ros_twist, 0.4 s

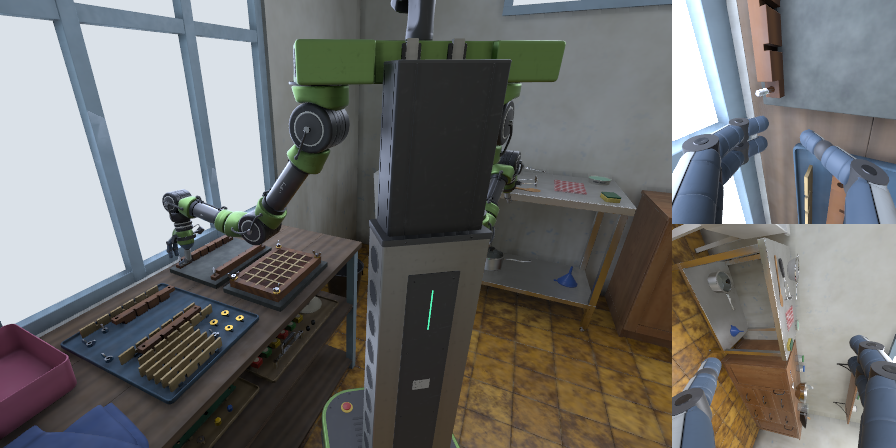R 432 -609 307, 65 -71 -28, 18 -21 96, 126, tips 0 -75 146, 12 74 147, -12 74 147. L 409 733 93, 27 40 -88, -63 -61 -47, 32, tips 0 25 145, 12 -24 146, -12 -24 146. Base. Camera -791 317 721, 91 -14 -40, -15 -99 -1

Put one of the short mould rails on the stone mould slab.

right_twist: {linear: {x: 0.000, y: 0.000, z: 0.000}, angular: {x: 0.00, y: 0.00, z: 0.00}}
right_gripper: {position: 0.126}
right_thumb: {thumb_x: 0.000, thumb_y: 0.000, thumb_z: 0.000}
right_index: {index_x: 0.000, index_y: 0.000, index_z: 0.000}
right_middle: {middle_x: 0.000, middle_y: 0.000, middle_z: 0.000}
left_twist: {linear: {x: -0.116, y: 0.044, z: 0.001}, angular: {x: -0.52, y: -0.57, z: 1.90}}
left_gripper: {position: 0.032}
left_thumb: {thumb_x: 0.000, thumb_y: 0.000, thumb_z: 0.000}
left_index: {index_x: 0.000, index_y: 0.000, index_z: 0.000}
left_middle: {middle_x: 0.000, middle_y: 0.000, middle_z: 0.000}
cmd_vel: {linear: {x: 0.000, y: 0.000}, angular: {z: 0.000}}
